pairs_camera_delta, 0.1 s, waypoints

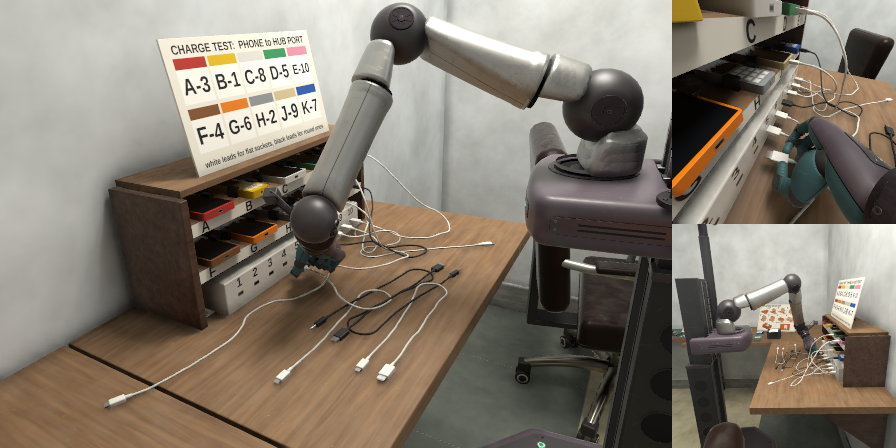R -66 95 1005, -38 73 57, 52 -34 78, 4, tips 18 33 106, 19 60 108, 7 45 63, -10 43 56, -22 42 51. Base. Camera 479, -5 -93 -37

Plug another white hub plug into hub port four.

position x=-7 y=-1 z=+3 rotation rx=-0.2 ry=+0.0 rz=+0.0 grip=-4 thumb thumb_x=+0 thumb_y=+4 thumb_z=-2 index index_x=+1 index_y=-5 index_z=-3 middle middle_x=+0 middle_y=+0 middle_z=+1 ring ring_x=+0 ring_y=+0 ring_z=+0 little little_x=+0 little_y=+0 little_z=+0 | base forward=+0 left=+0 turn_left=+0.0
